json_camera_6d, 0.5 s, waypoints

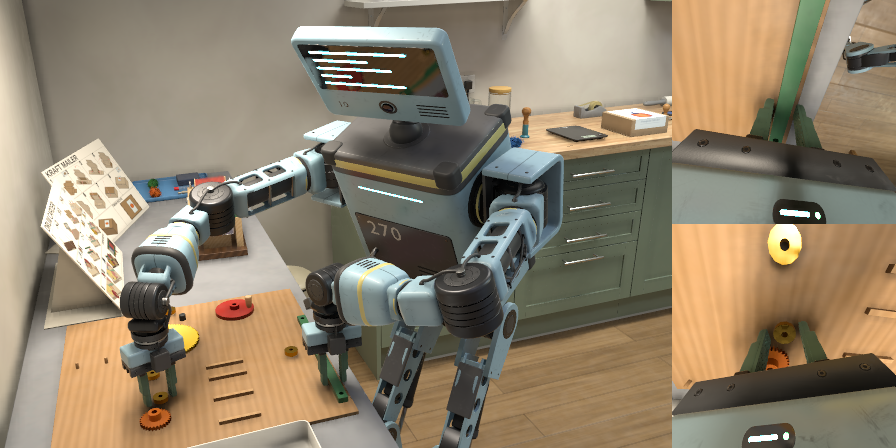R -348 337 1315, 4 93 36, 79 -25 56, 41. L -5 311 1356, 4 93 35, 96 -13 25, 29. Base. Camera 1620, -4 -93 -36
{"right": {"position": [-0.348, 0.337, 1.315], "rotation": [-0.608, -0.263, 0.749, 0.793, -0.246, 0.557], "gripper": 0.041}, "left": {"position": [-0.005, 0.311, 1.356], "rotation": [-0.281, -0.330, 0.901, 0.959, -0.132, 0.250], "gripper": 0.029}, "base": [0.000, 0.000, 0.000]}

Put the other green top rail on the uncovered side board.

{"right": {"position": [-0.348, 0.340, 1.316], "rotation": [-0.609, -0.263, 0.749, 0.793, -0.246, 0.558], "gripper": 0.001}, "left": {"position": [-0.005, 0.313, 1.358], "rotation": [-0.281, -0.331, 0.901, 0.959, -0.130, 0.251], "gripper": 0.000}, "base": [0.000, 0.000, 0.000]}
